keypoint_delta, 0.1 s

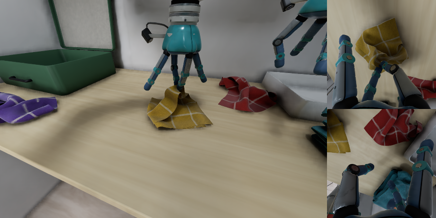R 279 57 247, 0 100 0, 82 0 -57, 47, tips 0 -31 123, 94 0 110, 0 29 123, -96 0 108. L 40 117 294, 0 100 0, -36 0 93, 0, tips 0 7 126, 85 0 118, 0 -5 126, -81 0 120. Base. Head 2 34. Camera 1014, 0 56 83, 100 0 0

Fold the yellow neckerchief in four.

R477516497500501491501501509t500501500i502500498m500501500r499500500 L476497509499499499503499500t500466472i500500500m500543459r496500497 B500500500
